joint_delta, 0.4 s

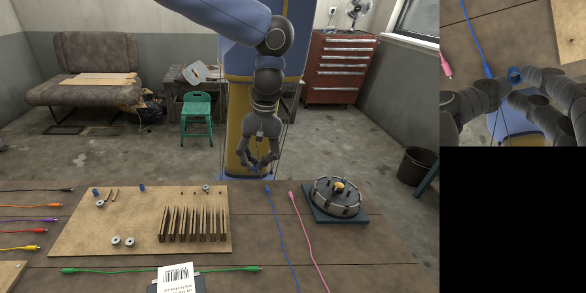R joints 105 27 -116 115 -68 3 -79, 671 -82 135, 1 0 -100, -27 -96 0, 0, tips 0 -12 176, 15 17 179, -15 4 175. Torso joints 733. Base. Camera 1229 -190 579, -82 -1 -57, -2 100 1

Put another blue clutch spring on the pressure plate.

R498411532456494527479500t500508497i500487495m500499500 T499 B500500500
